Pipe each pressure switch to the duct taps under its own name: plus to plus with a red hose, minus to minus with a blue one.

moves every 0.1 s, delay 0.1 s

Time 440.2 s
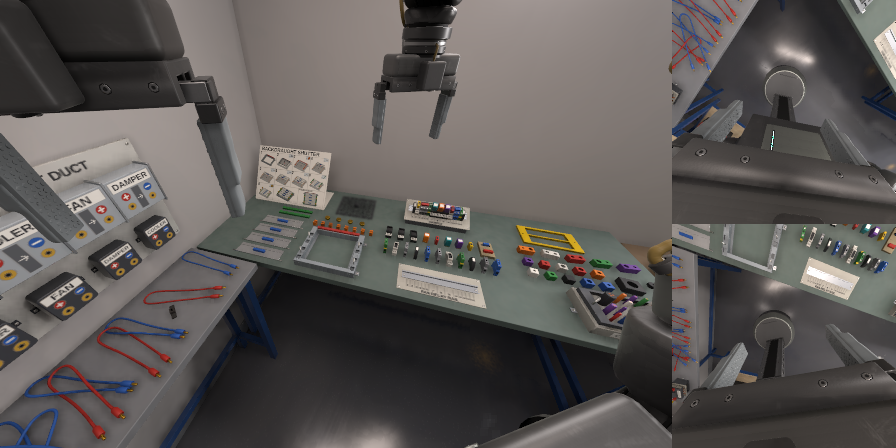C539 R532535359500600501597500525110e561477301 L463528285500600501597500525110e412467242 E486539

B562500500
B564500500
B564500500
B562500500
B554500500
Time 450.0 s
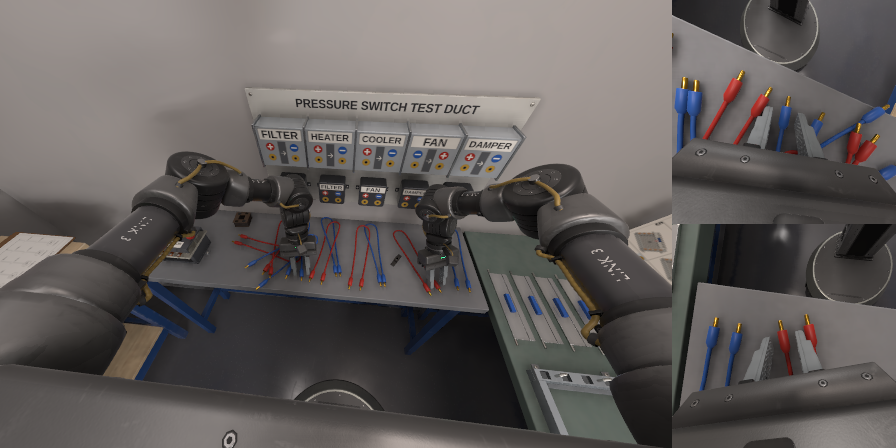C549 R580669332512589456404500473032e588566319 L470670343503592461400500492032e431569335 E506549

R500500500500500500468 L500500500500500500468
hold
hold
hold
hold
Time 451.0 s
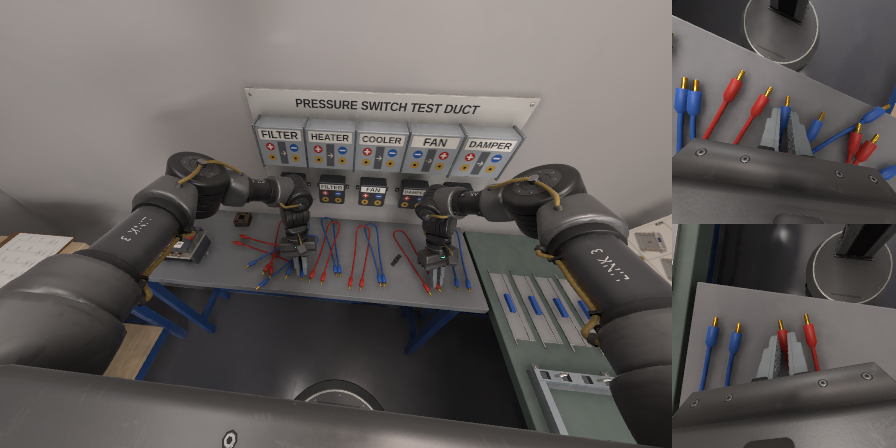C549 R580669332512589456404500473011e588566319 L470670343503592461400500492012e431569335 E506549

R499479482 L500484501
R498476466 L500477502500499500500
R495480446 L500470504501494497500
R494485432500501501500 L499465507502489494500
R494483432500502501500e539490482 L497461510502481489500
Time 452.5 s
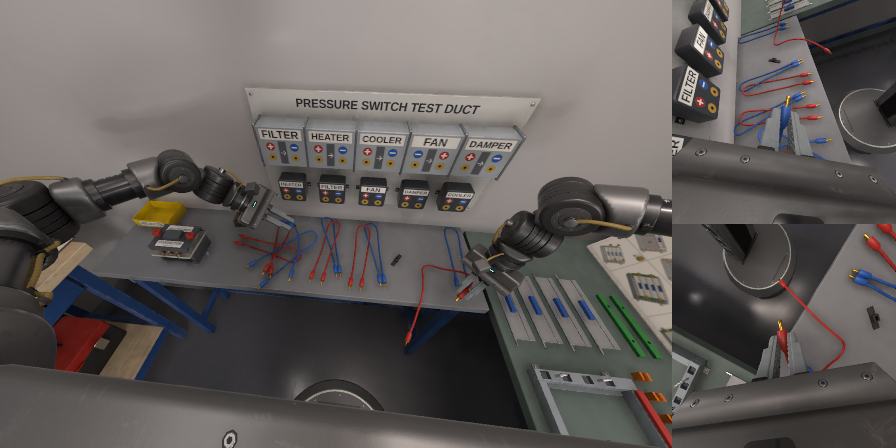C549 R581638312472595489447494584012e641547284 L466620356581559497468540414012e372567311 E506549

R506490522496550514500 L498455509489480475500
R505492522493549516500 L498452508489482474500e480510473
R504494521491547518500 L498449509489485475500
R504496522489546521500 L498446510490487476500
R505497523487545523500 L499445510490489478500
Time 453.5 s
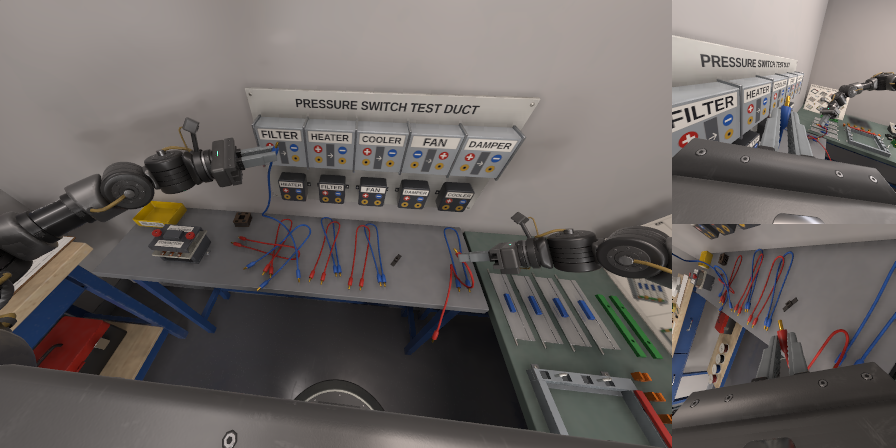C549 R585632336431563537572552546012e654560257 L464567366595495530530506405012e358574293 E506549

R505499542479530535500 L500450509497498493500
R505499549482524531500 L501457508499499496500
R505500553486517525500 L501465507e503485509
R504501551492510515500 L500473505
R502501543 L499480503
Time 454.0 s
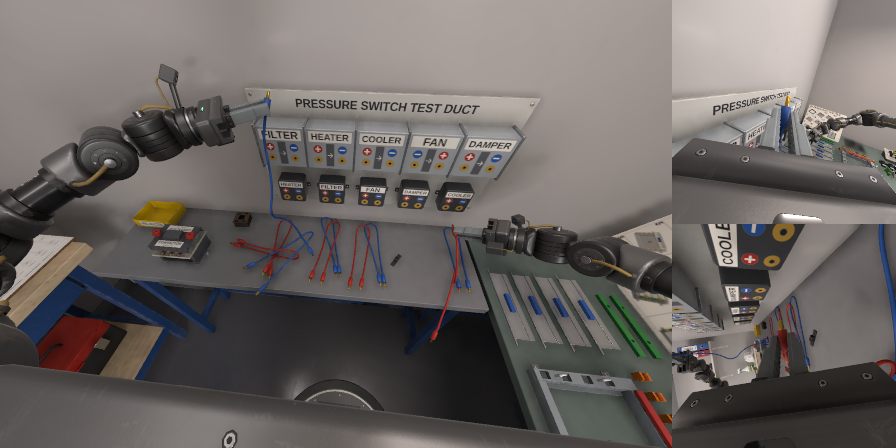C549 R589632359424538552544590498012e649572263 L464544369594488532533500405012e359568297 E506549

R501501531 L500485502
R500500519e491499516 L500488501
R500500508 L500493500
R500500504 L500496500
hold
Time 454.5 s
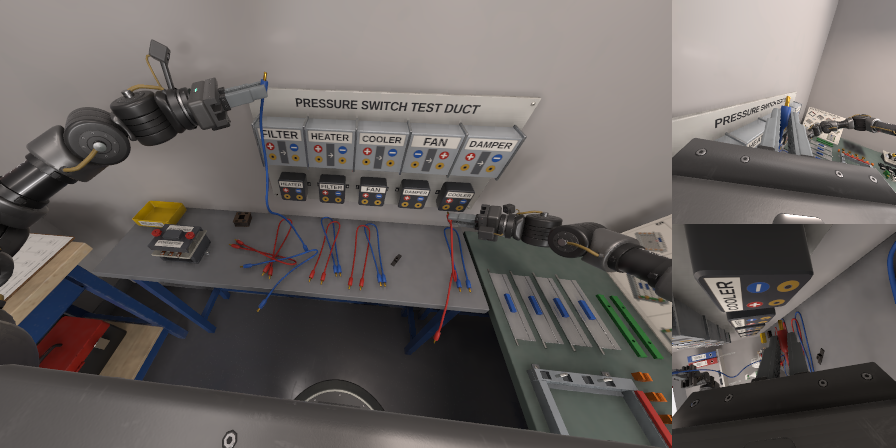C549 R589632371424537553542591496012e643575274 L464538370594488532533500405012e360565299 E506549

R500500500
hold
hold
L500500499
hold
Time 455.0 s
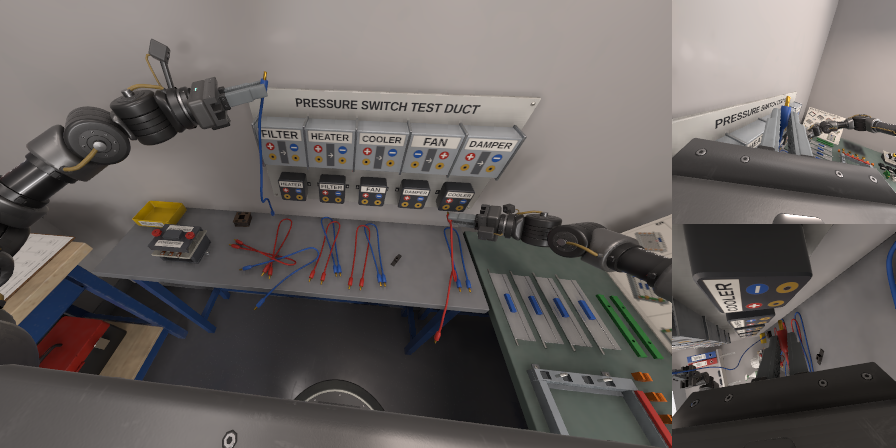C549 R590632371424537553542591496012e643575274 L464538371594488532533500406012e360565300 E506549

hold
hold
hold
hold
hold
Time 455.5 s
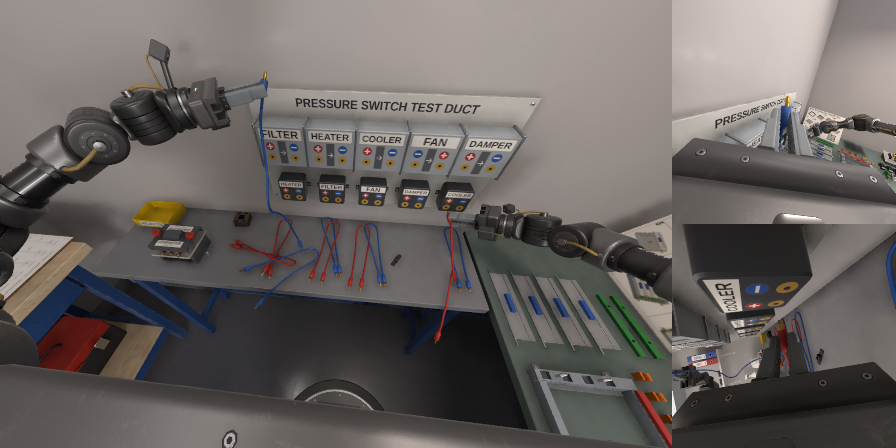C549 R590632371424537553542591496012e643575274 L464538370594488532533500406012e360565299 E506549

hold
hold
hold
hold
hold
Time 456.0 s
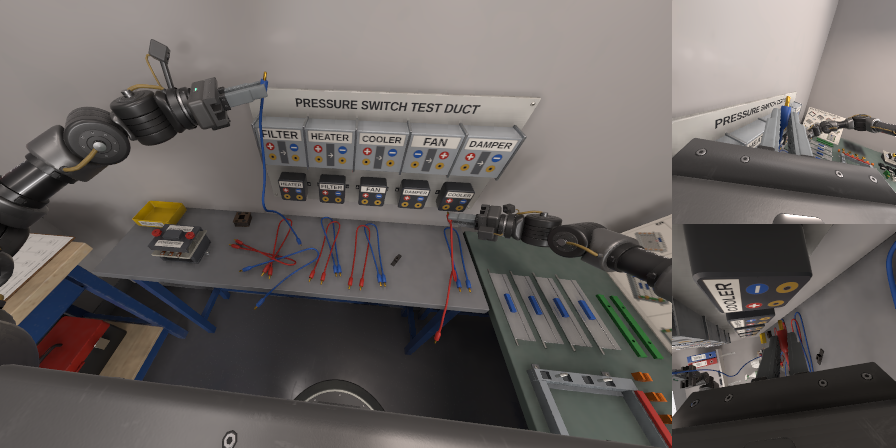C549 R590632371424537553542591496012e643575274 L464538370594488532533500406012e360565299 E506549

hold
hold
hold
hold
hold
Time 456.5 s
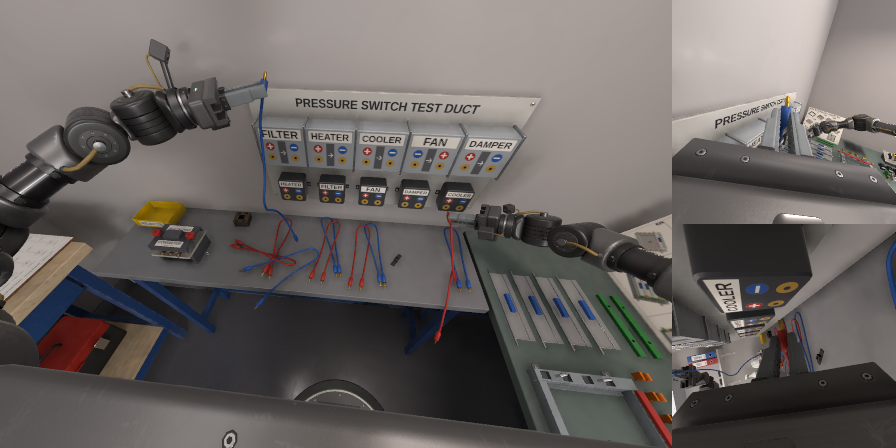C549 R589632371424537553542591496012e643575274 L464538370594488532533500406012e360565299 E506549

hold
hold
hold
hold
hold
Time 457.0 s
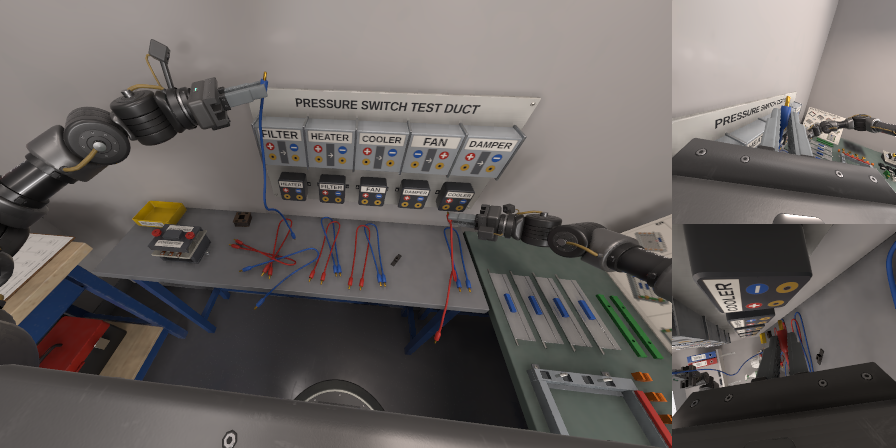C549 R589632371424537553542591496012e643575274 L464538370594488532533500406012e360565299 E506549

hold
hold
hold
hold
hold
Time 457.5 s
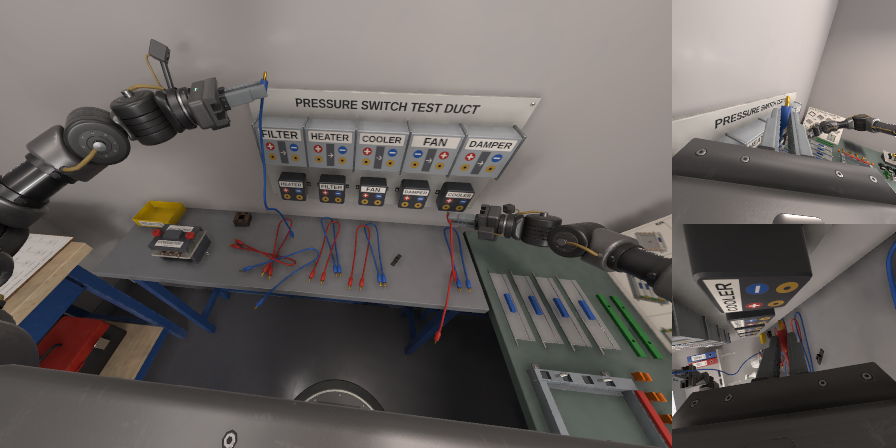C549 R589632371424537553542591496012e643575274 L464538370594488532533500406012e360565299 E506549

hold
hold
hold
hold
hold
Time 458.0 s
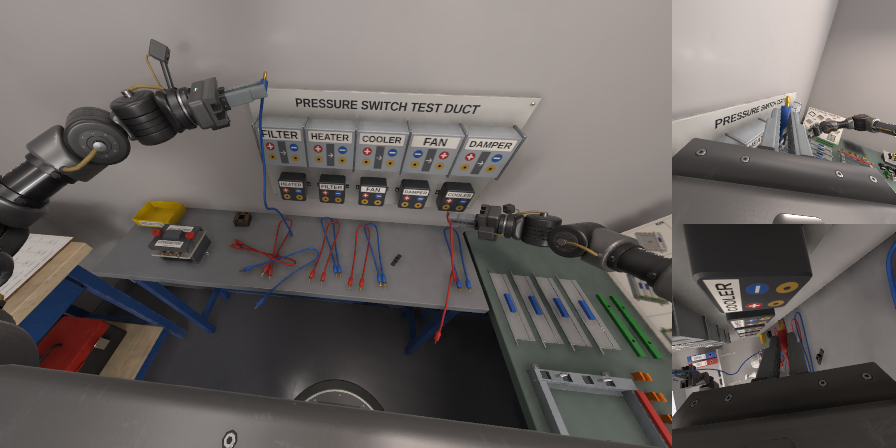C549 R589632371424537553542591496012e643575274 L464538370594488532533500406012e360565299 E506549

R500499501
R501500505
R501500510499500500500
R500500512
R500499511
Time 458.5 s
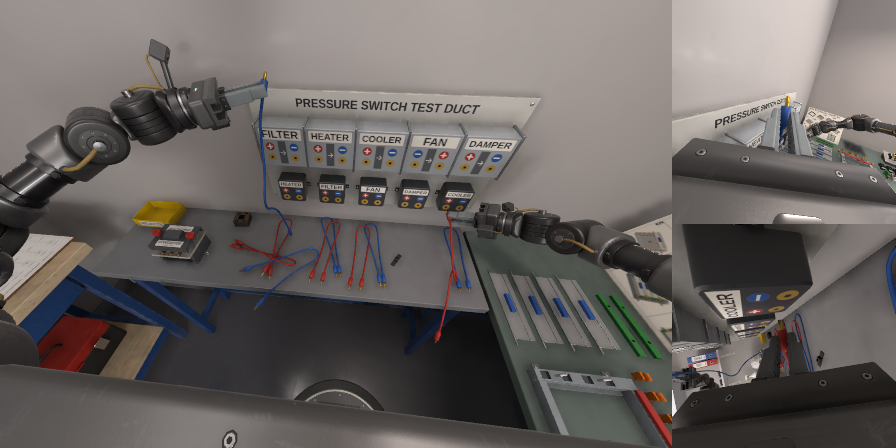C549 R590632374424538553542591496012e642575276 L464538370594488532533500406012e360565300 E506549

R501500508500500500500
R501500506
R501500505
R501500506
R501500508
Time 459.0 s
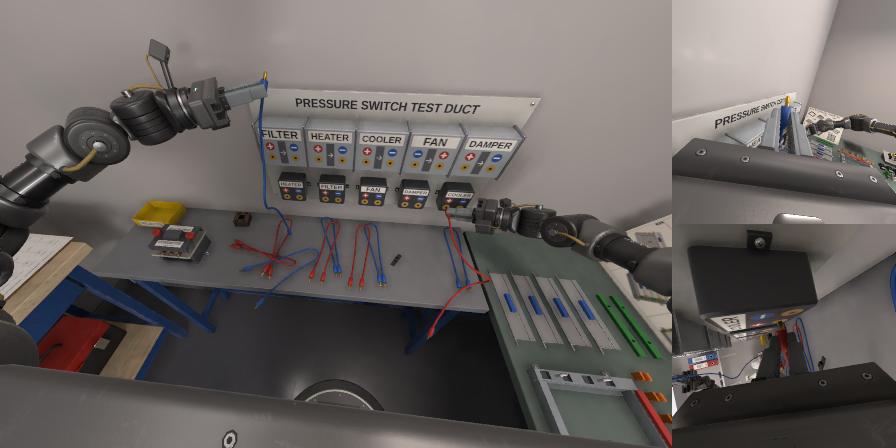C549 R590632378424537553542591496012e639576280 L464538370594488532533500406012e360565300 E506549

R501500509
hold
hold
hold
hold
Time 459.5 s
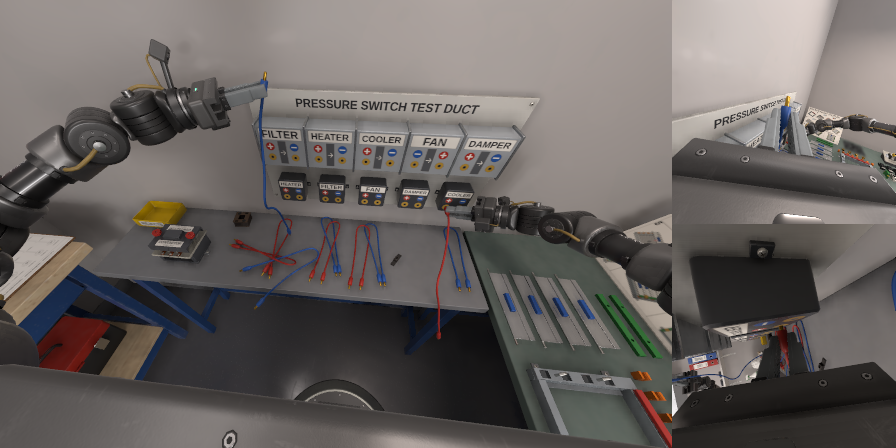C549 R590632380423538552542591496012e638576283 L464538370594488532533500406012e360565300 E506549

hold
hold
R501500510
R502500516
R502500521
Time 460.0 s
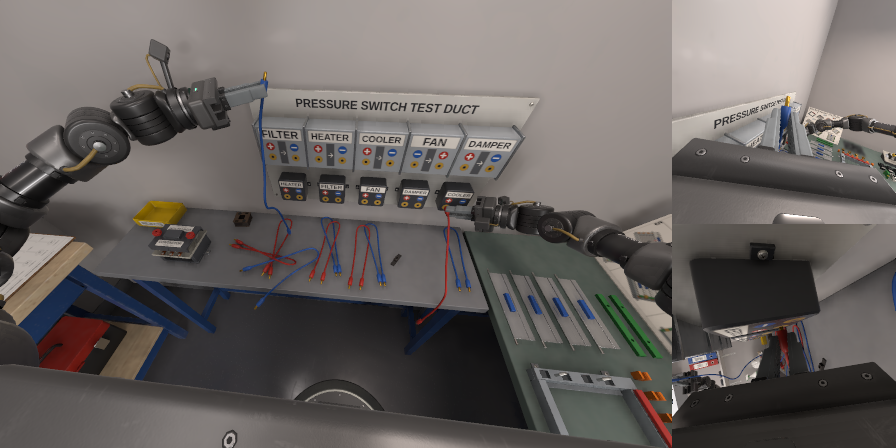C549 R590632380423538551542591496012e638576283 L464538371594488532533500406012e360565300 E506549

R503500525
R503500524
R502500526 L500503507
R502500527
R502500524
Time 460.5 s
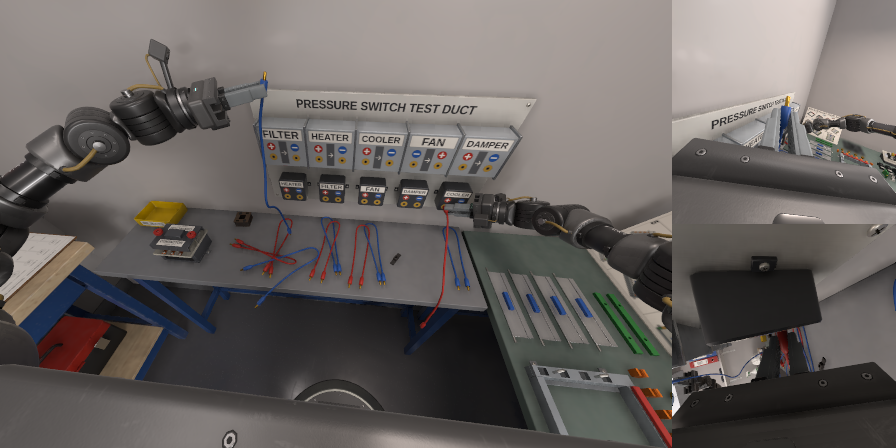C548 R591632384421539548542591495012e634577290 L464537371594488532533501406012e361565302 E506549

R501500515
R500500506
R499500500
R499500496
R499500495 L500501501
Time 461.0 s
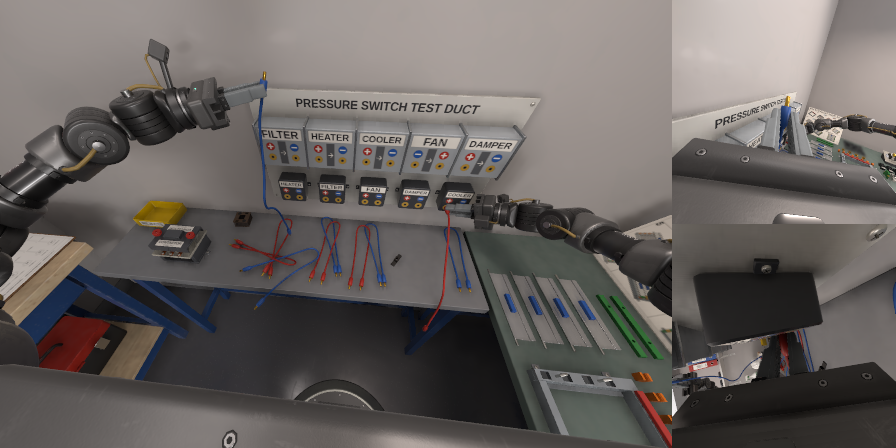C549 R591632381424538552542591496012e636577284 L464538370594488532533500405012e360565299 E506549

L500500499
R499500495 L501499498
hold
hold
hold
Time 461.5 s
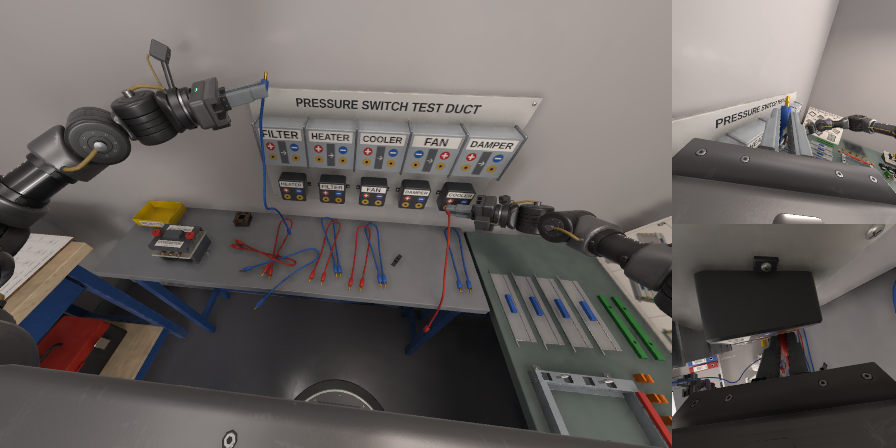C549 R591632381424538554542591496012e638577281 L465538370594488532533500405012e360565299 E506549

R500499498500500500500 B500500500
hold
hold
hold
R500499499
hold
